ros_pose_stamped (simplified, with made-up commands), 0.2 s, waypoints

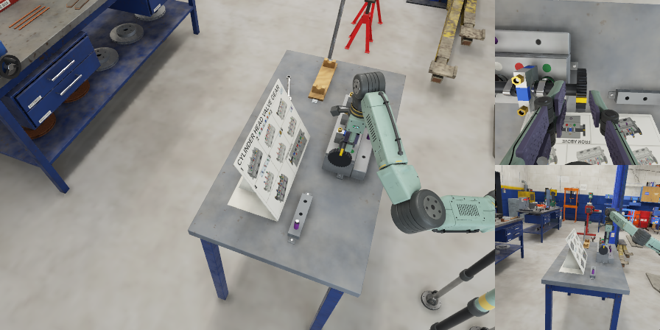R 699 81 210, 0 0 -100, -37 93 0, 30. Base. Camera 430 861 1107, 42 -44 -80, -75 -66 -3
pose: {position: {x: 0.6991, y: 0.0807, z: 0.2104}, orientation: {x: -0.186, y: 0.983, z: -0.002, w: 0.001}}
gripper: {position: 0.0296}
base: {forward: 0.0000, left: 0.0000, turn_left: 0.000}

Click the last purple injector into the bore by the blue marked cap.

pose: {position: {x: 0.6989, y: 0.1397, z: 0.2028}, orientation: {x: -0.194, y: 0.981, z: -0.002, w: 0.001}}
